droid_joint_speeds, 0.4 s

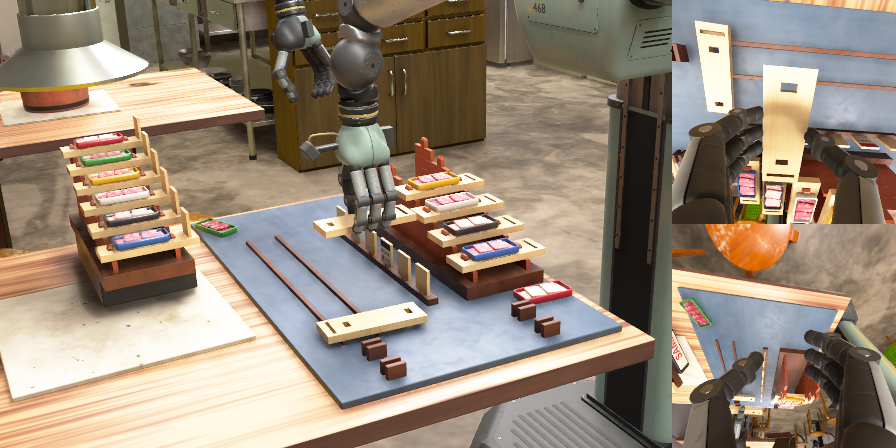R joints 125 72 -123 106 -83 24 -70, 448 -389 233, -5 26 -96, -97 -23 -1, 47, tips 0 -33 145, 23 32 146, 0 31 146, -23 32 147. L joints 105 17 -117 92 -67 13 -106, 549 81 140, 0 0 -100, 0 -100 0, 45, tips 0 32 144, 23 -30 146, 0 -30 147, -23 -30 146. Torso joints 690. Base. Camera 1080 1266 616, -35 -87 -35, -92 40 -5

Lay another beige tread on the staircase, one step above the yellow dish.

[0.00, 0.00, 0.00, 0.00, 0.00, 0.00, 0.00, 0.63, 0.000, 0.000, 0.000, 0.000, 0.000, 0.000, 0.000, 0.000, 0.000, 0.000, 0.000, 0.000, 0.10, -0.18, 0.31, 0.46, -0.17, -0.02, 0.64, 0.77, 0.000, 0.000, 0.000, 0.000, 0.000, 0.000, 0.000, 0.000, 0.000, 0.000, 0.000, 0.000, 0.000, 0.000, 0.000, 0.000]
